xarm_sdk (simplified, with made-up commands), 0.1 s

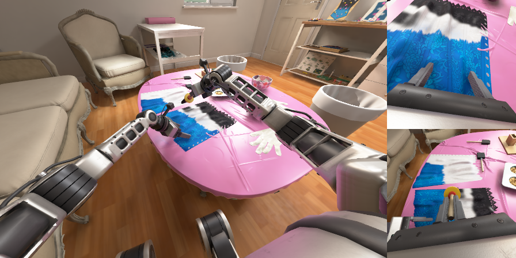R 664 -229 616, 76 20 -62, 32 -94 9, 11. L 580 -140 467, 21 -69 -70, -96 -29 0, 85. Base. Head -20 42. Camera 118 -29 910, 69 -25 -67, -34 -94 0
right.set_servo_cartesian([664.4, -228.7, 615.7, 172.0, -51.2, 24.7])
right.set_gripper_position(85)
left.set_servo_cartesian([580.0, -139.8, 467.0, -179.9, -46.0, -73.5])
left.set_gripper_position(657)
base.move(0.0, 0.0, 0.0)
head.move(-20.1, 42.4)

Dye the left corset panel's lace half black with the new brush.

right.set_servo_cartesian([664.7, -228.9, 615.1, 172.0, -51.2, 24.7])
right.set_gripper_position(3)
left.set_servo_cartesian([579.5, -138.5, 458.0, -180.2, -45.6, -73.2])
